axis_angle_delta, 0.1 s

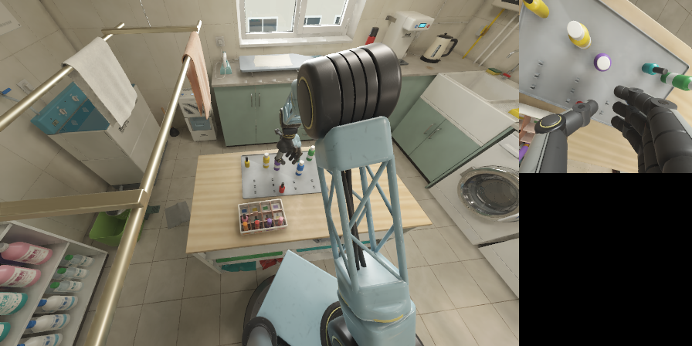R 616 434 160, 8 -5 -100, 88 -47 9, 24, tips 0 -25 176, 30 22 178, 0 23 178, -30 22 178. Base. Head 31 53. Camera 3 242 874, 51 31 -80, 51 -86 0

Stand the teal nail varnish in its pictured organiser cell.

position: 7.2 -0.9 -0.4; rotation: 0.14 -0.29 -0.95 1.7; thumb: 0.0 0.0 0.0; index: 0.0 0.0 0.0; middle: 0.0 0.0 0.0
base: 0.0 0.0 0.0
head: -0.2 0.0
